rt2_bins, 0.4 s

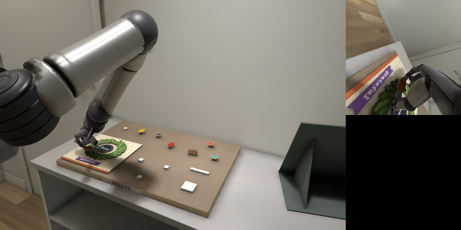R 403 47 43, 24 0 -97, 0 100 0, 18, tips 14 18 91, 14 59 92, 5 38 54, -8 35 49. Base. Camera -170 -552 495, 83 40 -38, 44 -90 0

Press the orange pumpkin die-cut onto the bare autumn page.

0 129 128 119 128 128 128 203 128 127 129 128 131 130 128 128 128 128 129 128 128 128 128
